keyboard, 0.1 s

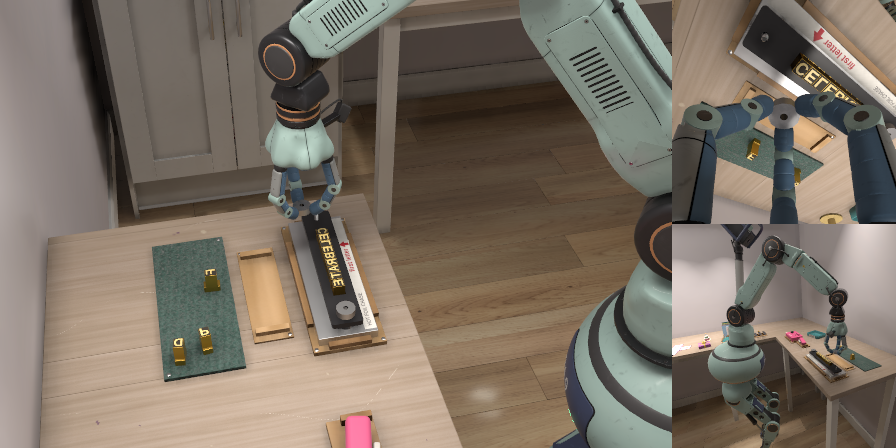R -53 810 987, 0 100 -1, 32 -1 -95, 21, tips 0 -18 146, 16 10 146, -15 9 146. Base. Camera 922, 0 65 76, 100 0 0

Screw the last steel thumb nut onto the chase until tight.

> d5 f10 w13 q5 x14
